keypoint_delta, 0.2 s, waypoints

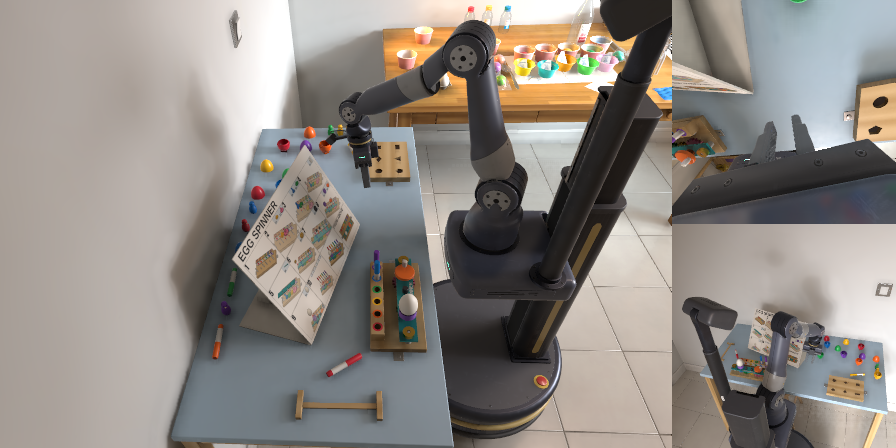R 51 846 1043, 13 98 -15, 0 15 99, 25. Base. Camera 957, -3 70 71, 100 5 0

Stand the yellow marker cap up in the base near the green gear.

R499499522507510535484499534 B500500500
